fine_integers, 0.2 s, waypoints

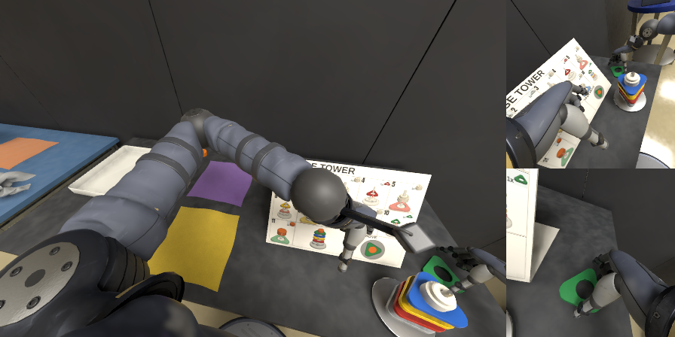R 563 -369 33, -2 31 -95, 99 10 1, 71, tips 15 -12 123, 15 105 124, 6 43 75, -10 40 66, -22 39 59. L 367 -71 223, -12 -32 -94, -94 35 0, 72, tips 15 12 123, 15 -106 124, 6 -43 74, -10 -40 66, -21 -39 60. Base. Head 30 42. Camera 123 42 585, 64 37 -67, 50 -87 0
56259,-36861,3258,-19371,-21494,-3248,7111,1513,-1211,12303,1518,10471,12404,575,4328,7472,-988,4031,6629,-2153,3903,5940,36746,-7109,22259,16166,-23367,2777,7176,1543,1225,12303,1519,-10562,12370,616,-4340,7396,-971,-4017,6575,-2142,-3888,5963,0,0,0,5243,7325

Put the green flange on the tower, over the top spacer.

56273,-36876,2836,-19385,-21490,-3242,7149,1512,-1262,12302,1493,10542,12422,577,4327,7462,-988,4031,6637,-2133,3905,5948,36749,-7111,22263,16166,-23366,2777,7185,1535,1224,12313,1520,-10576,12395,617,-4341,7406,-974,-4025,6538,-2122,-3881,5965,-20,0,-6,5237,7324
